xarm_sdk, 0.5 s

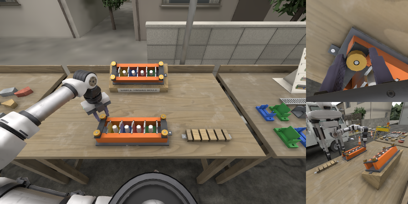R 632 257 86, -1 1 -100, 68 -73 -1, 38. Base. Head 0 45. Camera 251 0 572, 71 0 -71, 0 -100 0
arm.set_servo_cartesian([632.5, 257.2, 86.3, -179.5, 0.2, 43.0])
arm.set_gripper_position(296)
base.move(0.0, 0.0, 0.0)
head.move(0.0, 45.0)

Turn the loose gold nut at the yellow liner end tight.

arm.set_servo_cartesian([630.6, 257.7, 86.7, -179.8, 0.0, 102.6])
base.move(0.0, 0.1, 0.0)
